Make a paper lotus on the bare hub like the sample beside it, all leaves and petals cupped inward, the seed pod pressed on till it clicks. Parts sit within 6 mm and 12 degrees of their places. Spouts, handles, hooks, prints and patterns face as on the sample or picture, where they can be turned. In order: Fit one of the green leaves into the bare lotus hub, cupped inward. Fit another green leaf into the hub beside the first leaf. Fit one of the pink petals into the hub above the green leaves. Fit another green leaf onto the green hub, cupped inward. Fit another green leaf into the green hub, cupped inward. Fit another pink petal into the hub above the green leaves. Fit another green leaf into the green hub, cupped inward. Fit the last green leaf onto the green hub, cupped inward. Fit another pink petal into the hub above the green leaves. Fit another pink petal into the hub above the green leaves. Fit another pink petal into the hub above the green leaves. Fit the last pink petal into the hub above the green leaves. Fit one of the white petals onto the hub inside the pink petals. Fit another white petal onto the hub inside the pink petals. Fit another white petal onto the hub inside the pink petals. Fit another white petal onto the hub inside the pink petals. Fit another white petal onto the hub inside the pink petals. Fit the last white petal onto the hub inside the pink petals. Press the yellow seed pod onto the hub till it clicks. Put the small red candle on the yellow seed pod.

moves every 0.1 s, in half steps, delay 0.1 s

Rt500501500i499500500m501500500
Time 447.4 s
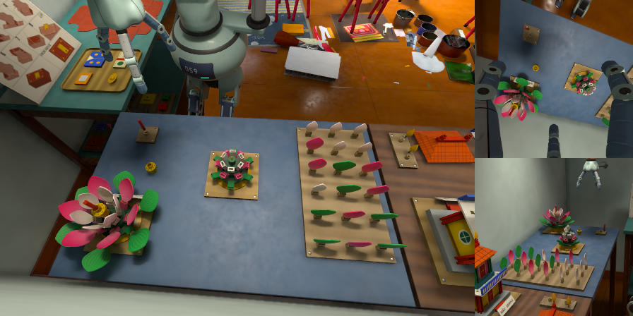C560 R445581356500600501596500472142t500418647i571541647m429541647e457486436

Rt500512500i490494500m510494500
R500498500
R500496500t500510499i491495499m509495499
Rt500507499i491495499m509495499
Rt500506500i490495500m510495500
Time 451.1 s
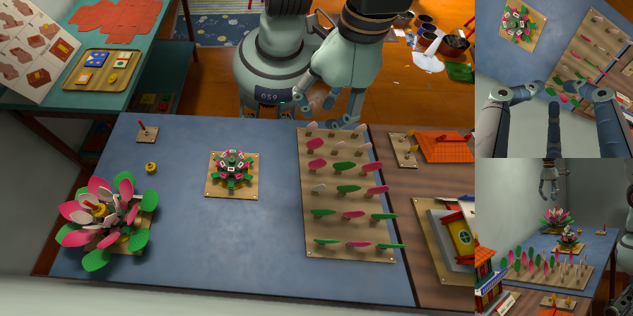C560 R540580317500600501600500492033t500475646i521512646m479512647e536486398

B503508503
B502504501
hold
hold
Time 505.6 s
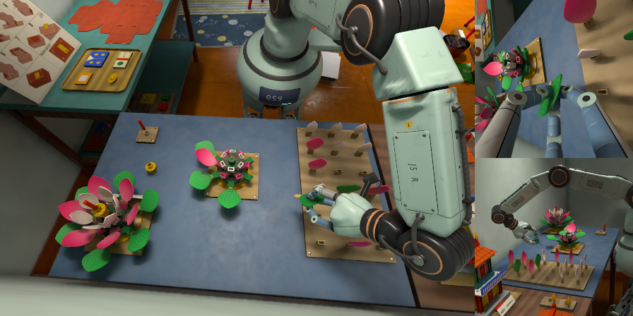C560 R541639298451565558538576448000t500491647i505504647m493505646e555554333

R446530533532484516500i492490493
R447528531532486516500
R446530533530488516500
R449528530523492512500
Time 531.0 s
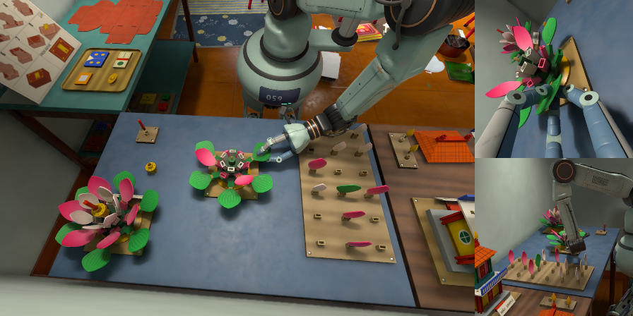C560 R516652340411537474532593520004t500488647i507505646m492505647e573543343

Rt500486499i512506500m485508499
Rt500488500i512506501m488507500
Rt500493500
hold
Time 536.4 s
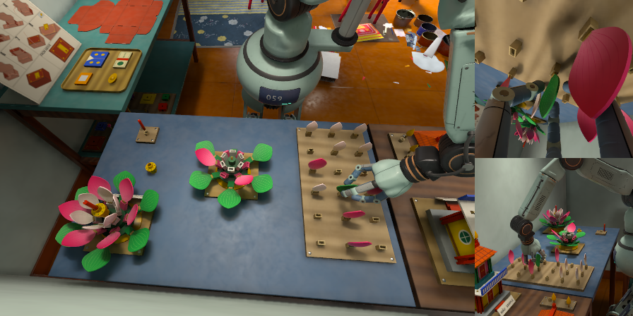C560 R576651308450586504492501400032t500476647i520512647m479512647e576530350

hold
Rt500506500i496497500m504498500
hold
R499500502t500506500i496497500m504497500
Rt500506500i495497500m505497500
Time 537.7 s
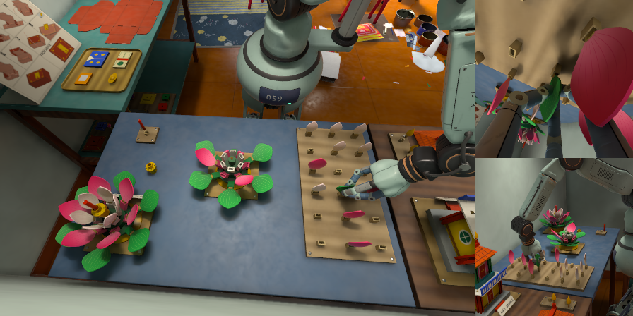C560 R576651308450586504492501400004t500490647i508505647m491506647e576530351

Rt500512494i491493493m510493494
Rm508493495
Rt500510495i493493495m506493496
R501500503
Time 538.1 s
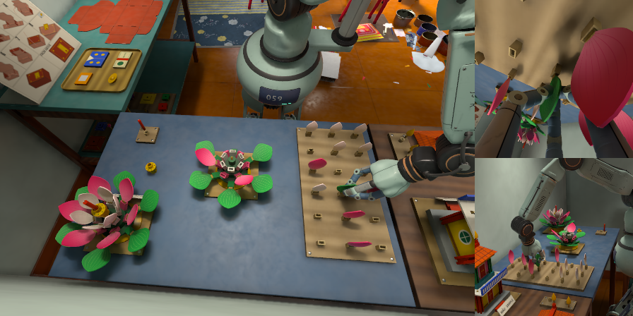C560 R576651308450586504492501400001t500491647i506505645m493505645e576530351

Ri494493495
hold
R499500502
hold
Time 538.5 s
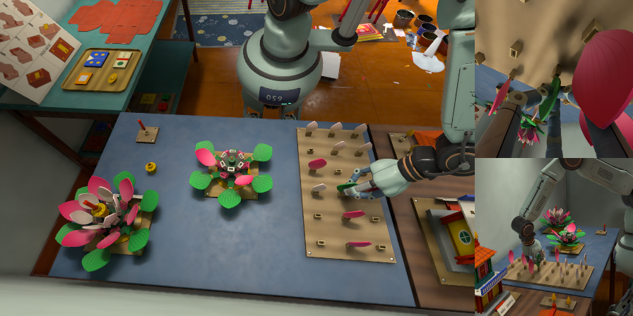C560 R576651308450586504492501400001t500491647i506505645m493505645e576530351

R501498503t500511495i495492496m505493496
R502488501
R500476500
R496462500501502498500
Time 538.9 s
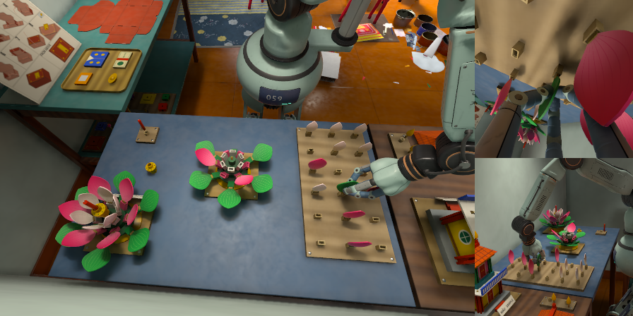C560 R576650309450586504492501400000t500491647i506504645m493505645e575528352

R491452500502504496500
R478454505500512491500
R465460509498522486500
R460468511497528481500t500511494i496492496m504493497
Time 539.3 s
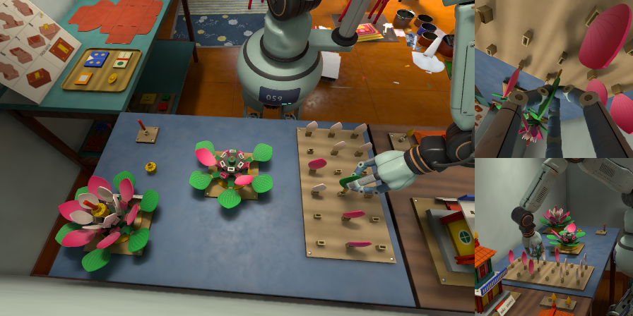C560 R573640310455589507486501401000t500491647i506504645m493505645e569519355

R461478513499530478500
R463484514499532478500
R463488514499534478500
R464490517499532478500
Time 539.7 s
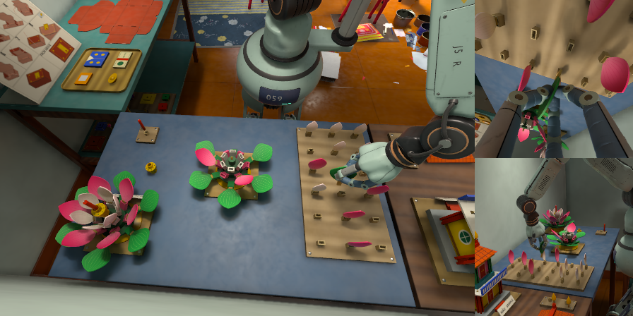C560 R565636313472595514464503407000t500491647i506504645m493505645e558512358

R461490518497532477500
R463492519497532477500t500512493i497491496m503493497
R462496520499532478500
R462498520499532478500
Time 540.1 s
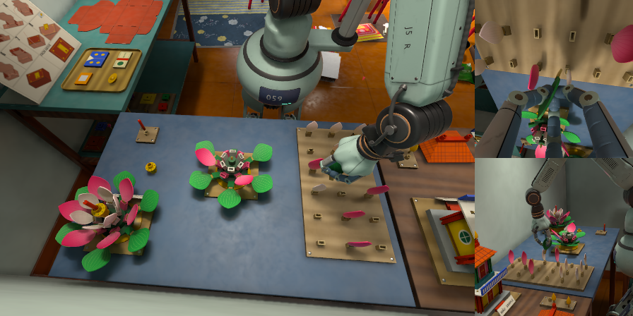C560 R557634317495598517441511420000t500491647i506504645m493504645e548506361

R462498520499532478500
R462498522499532478500
R464500521499532478500
R464500521499534478500
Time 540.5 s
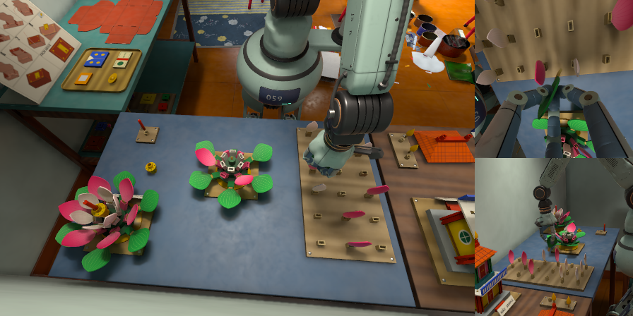C560 R551634321513598515428520434000t500491647i506504645m493504645e538503365

R463502523499534478500
R463502525498532479500
R464504526498532479500
R465504524499532478500
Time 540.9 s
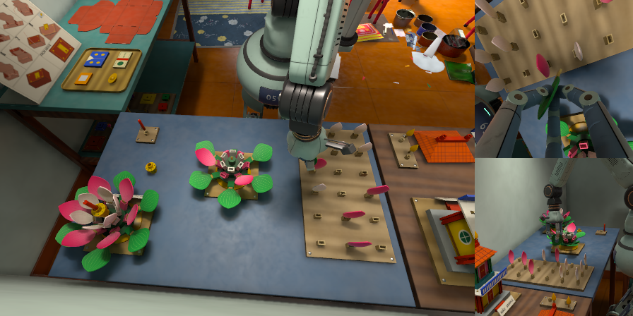C560 R543634326532595508417531453000t500491647i506504645m493504645e530501367

R465506524499532478500
R464506526499532478500
R464506526499532478500
R467506525499532478500
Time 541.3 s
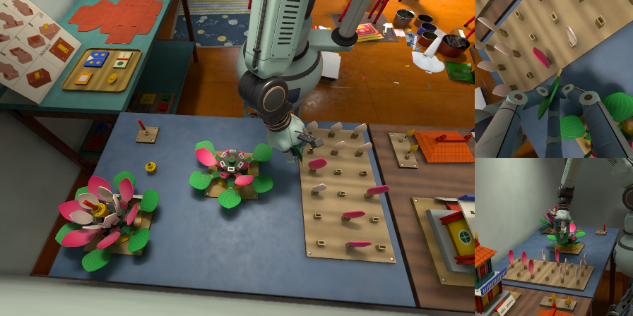C560 R536635331548588497415545473000t500491647i506504645m493504645e521502368

R467508525499532478500
R466508527499532478500
R466510527499532478500t500513493i497492497m502493497
R468510527499532478500
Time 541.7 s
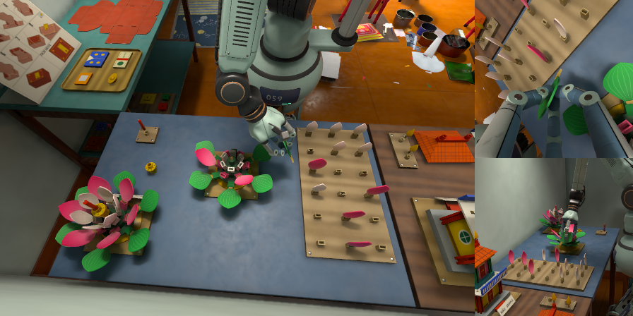C560 R530636336560579483420559493000t500491647i506504645m493504645e509505369

R468510527499532478500
R468510527499532478500
R468510527499532478500
R468510527500532476500
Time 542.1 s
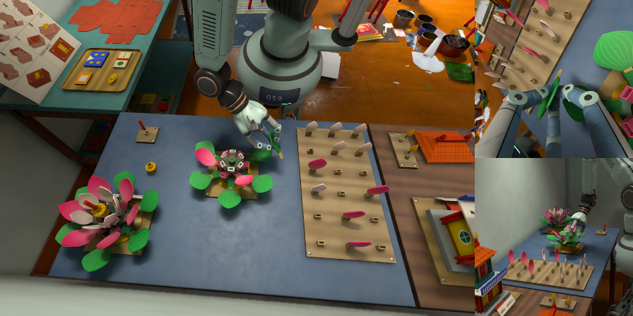C560 R523638342566568467431572511001t500491647i506504645m493504645e496511370

R469512526500532476500
R471512526499532478500
R471512526499530478500
R471512526499530478500
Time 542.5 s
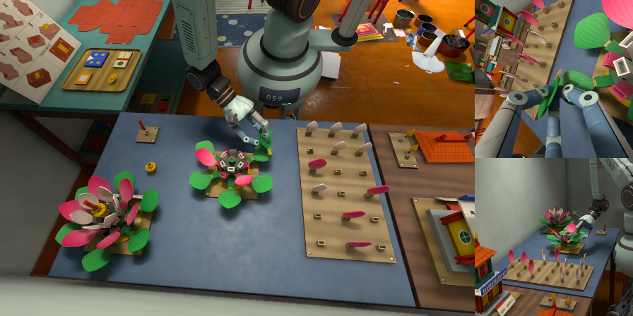C560 R516640347566554449452584526001t500491647i506504645m493504645e481519374

R470514528500532476500
R470514528502532477500
R471512526501532478500
R472512525499532478500
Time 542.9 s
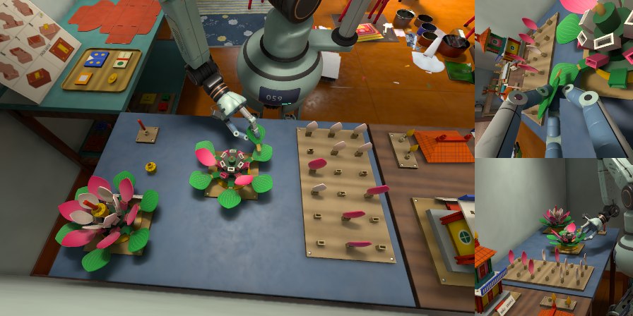C560 R510642352562545435471589534001t500491647i506504645m493504645e468529382

R472514525500532476500
R471516526500532476500
R471516526498530479500
R466518527499524482500
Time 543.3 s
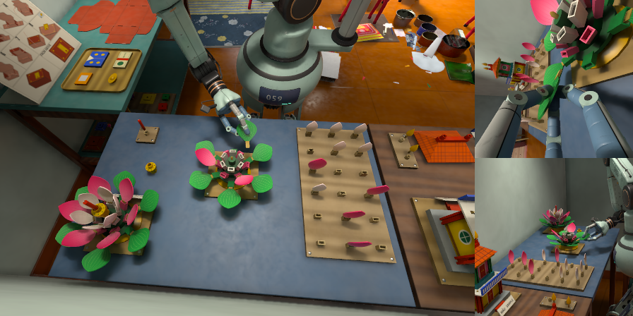C560 R503645357551534421496593538001t500491647i506504645m493504645e457540392

R464518526499518487500
R472516514499510493500
R485512500499504497500
R494508495
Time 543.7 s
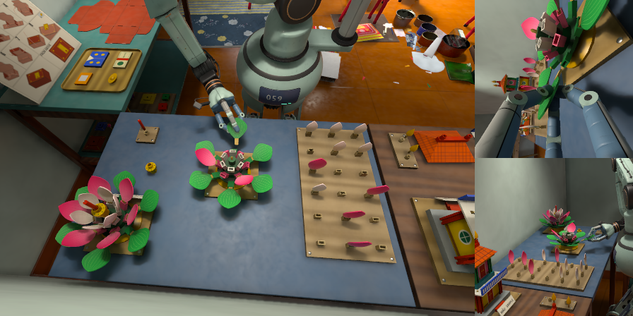C560 R497648361544529415508593536001t500491647i506504645m493504645e452546399

hold
R500500500502500501500
hold
hold
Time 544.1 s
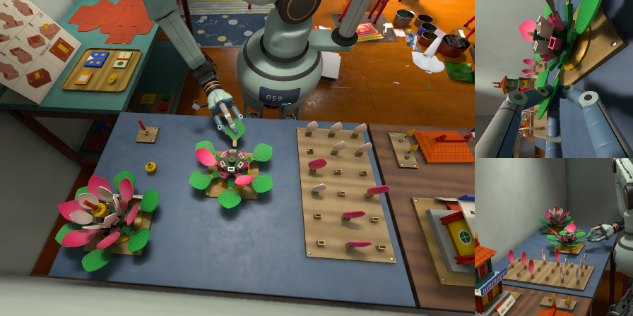C560 R496649360544530415508593537001t500491647i506504645m493504645e452546398

R499502497496502498500
R500502496495504498500
R501504494496504498500
R501504492498502499500
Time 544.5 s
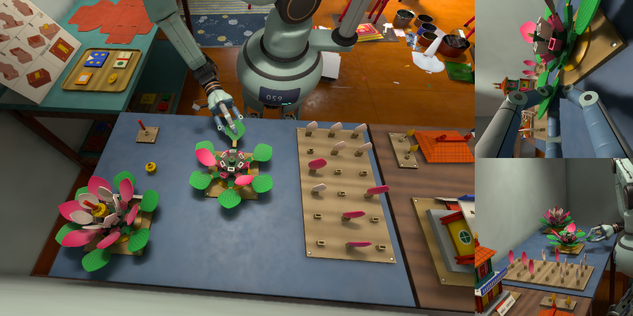C560 R496649359543527414510593535001t500491647i506504645m493504645e452548398

R500504489498502499500
R499506488
R499506488
R498506486
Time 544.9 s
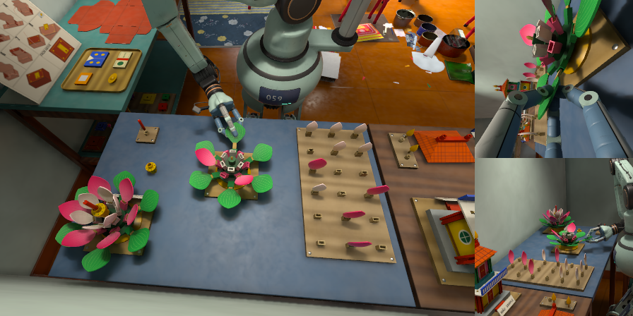C560 R496650357542526413511594534001t500491647i506504645m493504645e452550395

R498508484
R499508487
R500504491
hold
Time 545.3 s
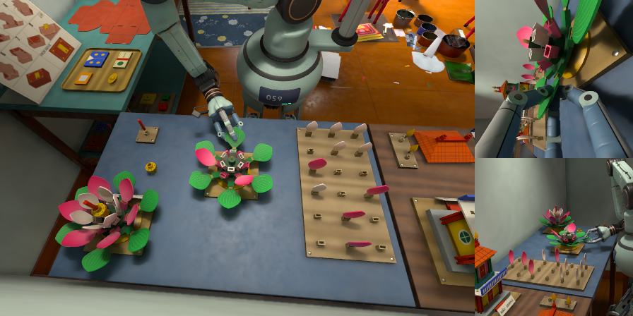C560 R496652354542526413511594534001t500491647i506504645m493504645e453551392

hold
hold
Rt500507497i498496498m501497499
Rt500499500i500499500m501500500
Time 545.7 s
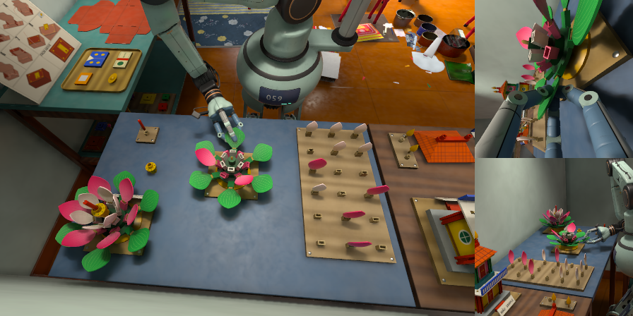C560 R496652354542526413511594534001t500491647i506504645m493504645e453551392

Rt500498500i502501500m498501500
Rt500496500i504502500m496502500
Rt500490499i510505500m491505500
Rt500486499i513507501m487507501
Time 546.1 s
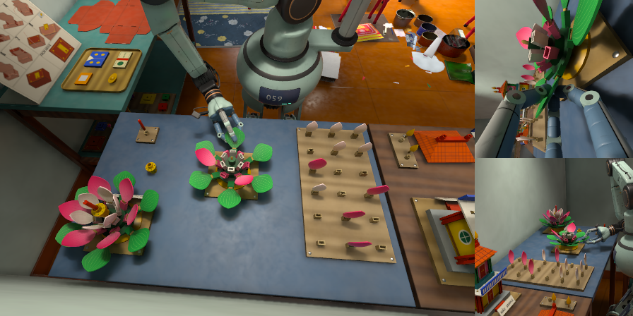C560 R496652354542526413511594534007t500487647i508506645m490506645e453551392

Rt500491499m491505501
hold
hold
hold
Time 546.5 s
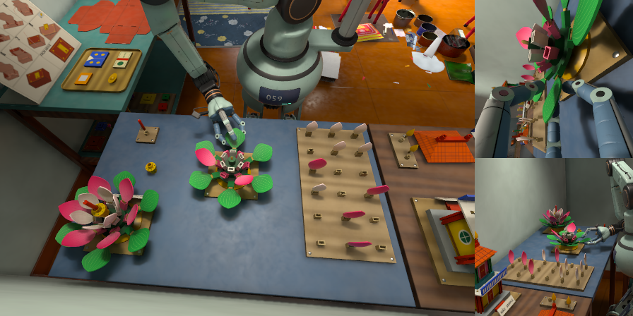C560 R496652354542526413511594534031t500476646i520512646m480511646e453551392

hold
R500502500
R501504503
R501504503
R499504502
